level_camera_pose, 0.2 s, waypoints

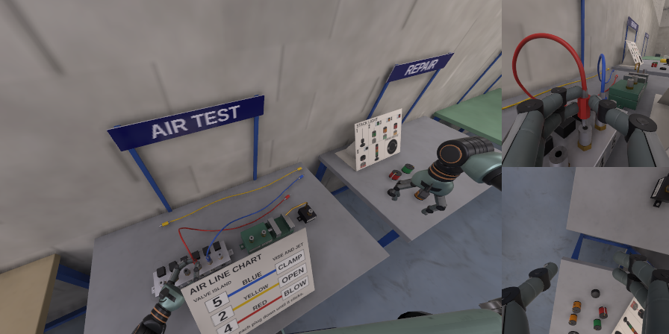R 545 533 338, 8 100 0, -67 5 74, 69, tips 0 -44 146, 12 42 147, -12 42 147. L -215 746 207, 46 -1 89, 89 4 -46, 7, tips 0 12 144, 12 -12 146, -12 -14 146. Base. Camera 859, 0 72 69, 100 0 0
R636633335508600500433505574069t500500500i500500500m500500500 L446686302546499589589504454007t500500500i500500500m500500500 B500500500

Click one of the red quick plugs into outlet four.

R636633334509600501433505574070 L446689301546499589589503454000t500473484i500522489m500524489
